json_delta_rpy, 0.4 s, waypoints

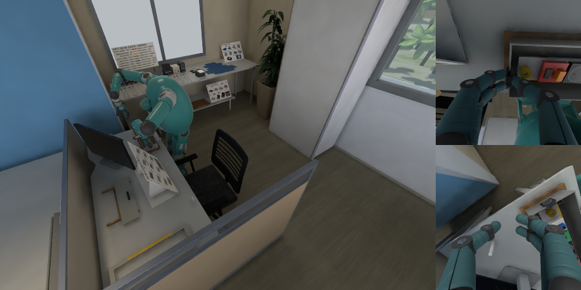R 351 -239 891, 0 0 -100, -87 50 0, 25, tips 0 -22 146, 12 21 146, -12 20 146. L 253 201 834, -16 2 -99, -2 -100 -2, 6, tips 0 13 145, 12 -10 146, -12 -10 146. Base. Camera 348 1486 1815, -38 -65 -66, -85 53 -3

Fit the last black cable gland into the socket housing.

{"right": {"grip": 0.19, "thumb": {"thumb_x": 0.0, "thumb_y": 0.8, "thumb_z": 0.6}, "index": {"index_x": 0.0, "index_y": 0.7, "index_z": -0.3}, "middle": {"middle_x": 0.0, "middle_y": 0.8, "middle_z": -0.3}}, "left": {"position": {"x": 0.1, "y": 1.0, "z": -12.2}, "rotation": {"roll": 0.0, "pitch": -0.1, "yaw": 0.0}, "grip": 0.00, "thumb": {"thumb_x": 0.0, "thumb_y": -14.6, "thumb_z": -6.6}, "index": {"index_x": 0.0, "index_y": 11.3, "index_z": -4.5}, "middle": {"middle_x": 0.0, "middle_y": 11.9, "middle_z": -5.0}}, "base": {"forward": -0.1, "left": -0.1, "turn_left": 0.0}}
